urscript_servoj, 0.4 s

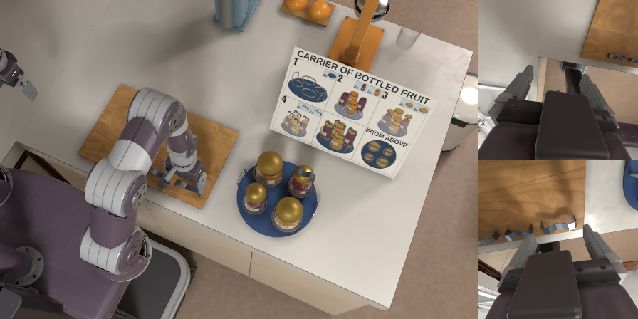R joints -1 33 42 100 0 11 2, 337 -182 980, -13 0 -99, -1 -100 0, 94. L joints 23 3 26 117 0 34 -23, 333 304 1183, 0 0 -100, 0 -100 0, 94. Torso joints 907. Base. Camera -11 -515 2330, 33 15 -93, 41 -91 0
servoj([-0.0221, 0.5791, 0.7383, 1.7506, 0.0000, 0.1994, 0.0292]) # right
rq_move(1) # right
servoj([0.4020, 0.0498, 0.4490, 2.0468, 0.0005, 0.5970, -0.4025]) # left
rq_move(0) # left
set_torso([0.907])
set_base([0.000, 0.000, 0.0000])

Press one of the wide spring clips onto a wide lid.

servoj([-0.0185, 0.5954, 0.7430, 1.7393, -0.0017, 0.1895, 0.0275]) # right
set_base([0.000, 0.000, -0.0001])
